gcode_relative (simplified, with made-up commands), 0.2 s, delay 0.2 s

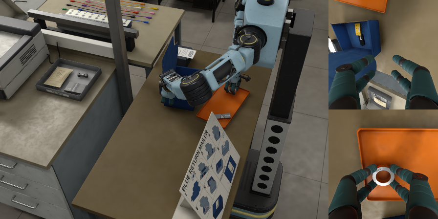R 158 -124 18, 0 0 -100, 22 98 0, 23, tips 19 -19 130, 19 20 130, -19 21 130, -19 -21 130. L 404 191 195, 14 -42 -90, 2 91 -42, 35, tips 19 26 131, 19 -26 131, -19 -26 131, -19 26 131. Base. Camera -50 1432 1491, 25 -64 -72, -94 -33 -4

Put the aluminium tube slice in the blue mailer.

T1 G91 G1 X0.0 Y-0.3 Z16.4 A0.0 B0.0 C0.0 S8.0
